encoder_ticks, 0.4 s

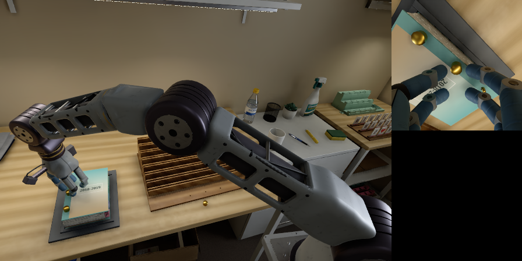R joints 25 60 54 -7 68 14, 944 -344 877, -8 -9 -99, 81 -59 -1, 23, tips 18 -19 146, 18 20 147, -18 19 147, -18 -19 146. Torso joints 387. Base. Camera 693 164 1458, -19 -79 -58, -98 16 10
2337,2731,2664,1964,2822,2205,23,18,-19,146,18,20,147,-18,19,147,-18,-19,146,387,0,0,2048

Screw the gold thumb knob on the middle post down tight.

2340,2705,2720,1979,2723,1610,23,18,-20,146,18,20,147,-18,19,147,-18,-19,147,387,0,0,2048
